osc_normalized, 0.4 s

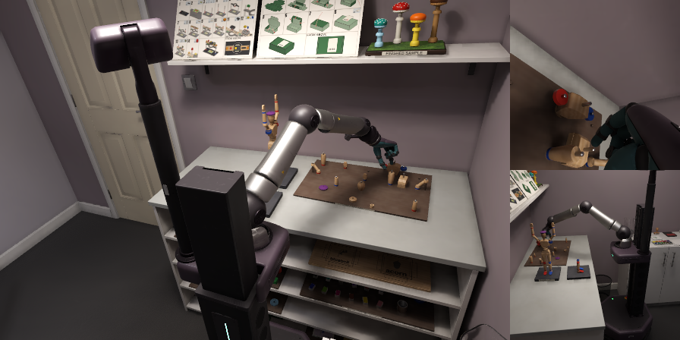R 698 -361 113, -19 -37 -91, 89 -45 0, 23, tips 15 21 125, 15 73 126, 6 44 74, -10 40 66, -21 39 60. Base. Camera -644 -398 859, 77 39 -50, 39 -91 -10

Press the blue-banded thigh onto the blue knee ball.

[0.021, -0.034, -0.029, 0.000, 0.000, 0.000, 0.53, 0.000, 0.000, 0.000, 0.000, 0.000, 0.000, 0.000, 0.000, 0.000, 0.000, 0.000, 0.000, 0.000, 0.000, 0.000, 0.000, 0.000, 0.000]
